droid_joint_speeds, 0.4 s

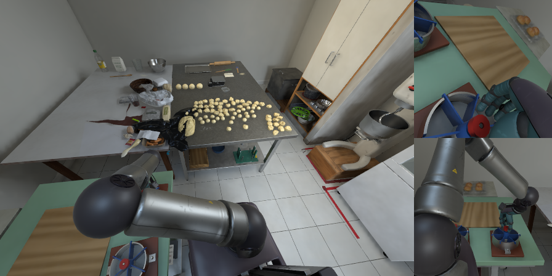R joints -74 54 -48 105 -86 -65 52, 362 371 106, 1 0 -100, -23 97 -1, 38, tips 15 20 125, 21 73 125, 4 74 125, -13 74 122, -27 76 109. Torso joints 751. Base. Camera 17 133 810, 64 -19 -74, -29 -96 0

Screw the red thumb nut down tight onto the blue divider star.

[0.17, 0.34, 0.09, -0.91, -0.96, -0.86, -0.97, 0.60, 0.000, 0.000, 0.000, 0.000, 0.000, 0.000, 0.000, 0.000, 0.000, 0.000, 0.000, 0.000, 0.000, 0.000, 0.000, 0.002, 0.000, 0.000, 0.000]
